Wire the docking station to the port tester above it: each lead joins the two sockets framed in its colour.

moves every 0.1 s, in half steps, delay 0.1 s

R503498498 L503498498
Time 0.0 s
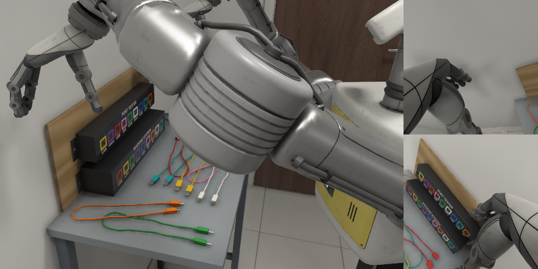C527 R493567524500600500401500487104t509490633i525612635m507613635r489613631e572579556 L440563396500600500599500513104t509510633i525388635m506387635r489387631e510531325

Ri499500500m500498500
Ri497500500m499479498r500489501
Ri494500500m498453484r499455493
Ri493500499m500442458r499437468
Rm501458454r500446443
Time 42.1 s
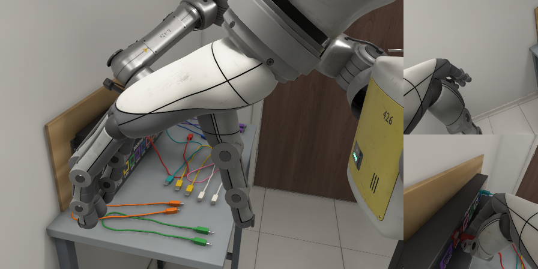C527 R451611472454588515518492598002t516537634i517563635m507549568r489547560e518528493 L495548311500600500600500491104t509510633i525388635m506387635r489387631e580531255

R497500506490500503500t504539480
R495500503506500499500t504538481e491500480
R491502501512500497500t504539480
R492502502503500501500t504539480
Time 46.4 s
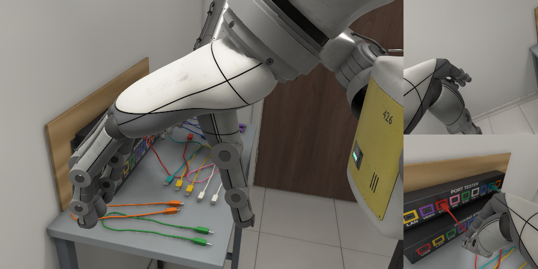C527 R479611464451585482460497592000t517541634i517560636m507547580r489544571e535517512 L495548311500600500600500491104t509510633i525388635m506387635r489387631e580531255

R537526492497464502500
R538526494497464502500
R544528493496462500500
R546530492496462500500
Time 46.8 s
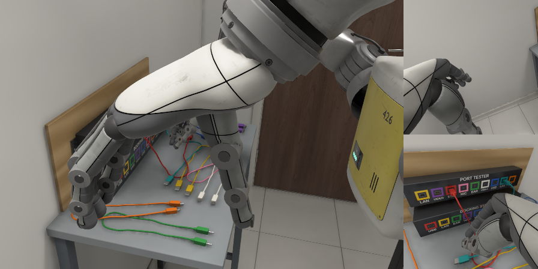C527 R487616461456584468438497578000t517541634i517560635m507547580r489544571e539520520 L495548311500600500600500491104t509510633i525388635m506387635r489387631e580531255

R543534494497462502500e524520534
R529536497497464502500e527528540
R511538503496464500500e536540551
R490540510497466499500e538546554
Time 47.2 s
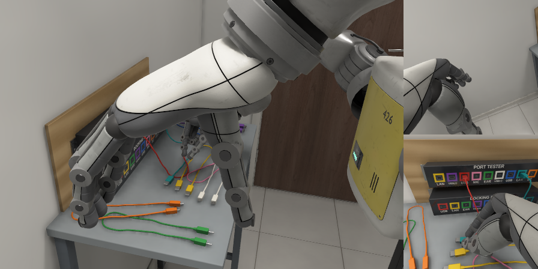C527 R496623459466583456419498559000t517541634i517560635m507547580r489544571e545525528 L495548311500600500600500491104t509510633i525388635m506387635r489387631e580531255

R474542519497468499500e535546545
R466542522498474501500e525546536
R464540521497482502500e511544524
R466536522498490501500e503542517
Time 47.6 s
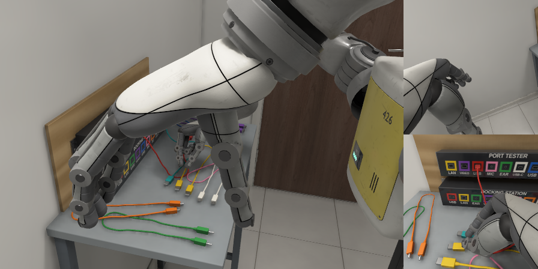C527 R492632461478582448408500539000t517541634i517560635m507547580r489544571e551535537 L495548311500600500600500491104t509510633i525388635m506387635r489387631e580531255

R472532523e505544516
R479524524e505534513
R488516523e510526513
R496508521e515520514
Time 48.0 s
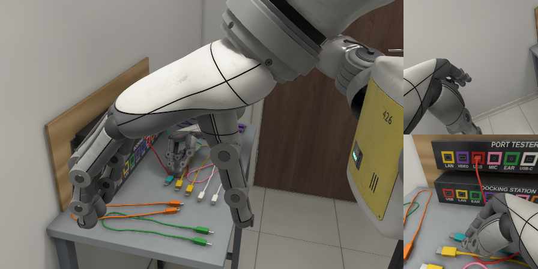C527 R486639465480582447406500535000t517541634i517560635m507547580r489544571e553542541 L495548311500600500600500491104t509510633i525388635m506387635r489387631e580531255

R503504517
R503498510
hold
hold
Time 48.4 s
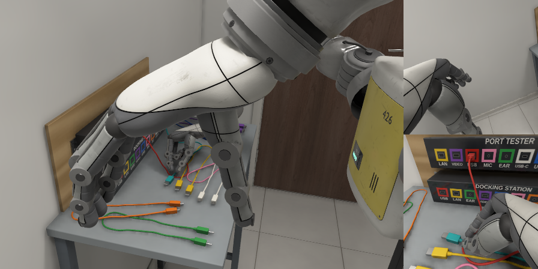C527 R486641469480582446406500535000t517541634i517560635m507547580r489544571e556545543 L495548311500600500600500491104t509510633i525388635m506387635r489387631e580531255

hold
Rt499496500i499504500e501508502
R502498499t499493500i499507500
R502498499t498490500i499510500e502514503
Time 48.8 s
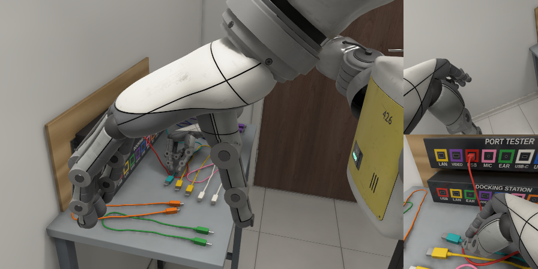C527 R486641469480582447406500535000t517539634i517562635m507547580r489544571e556545543 L495548311500600500600500491104t509510633i525388635m506387635r489387631e580531255

R501498497498502501500i499509500e503516505
R501500497t499495500e499514503
R501498497e502512503
R500496496i500501500e502514503
